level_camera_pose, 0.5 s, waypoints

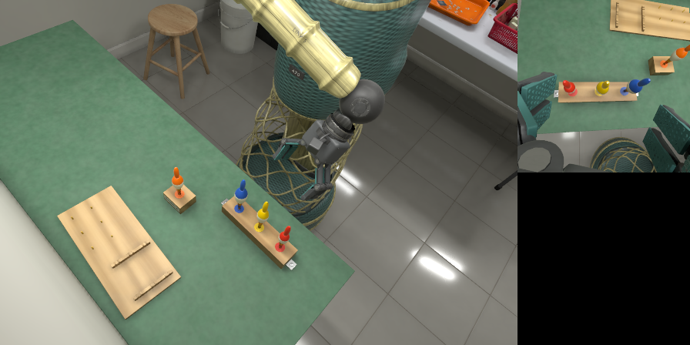R 169 672 449, -42 87 -24, -49 0 87, 110. Base. Camera 1735, 11 82 56, 99 -13 0
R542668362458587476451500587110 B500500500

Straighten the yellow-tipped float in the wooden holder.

R536672359478587456411500545028
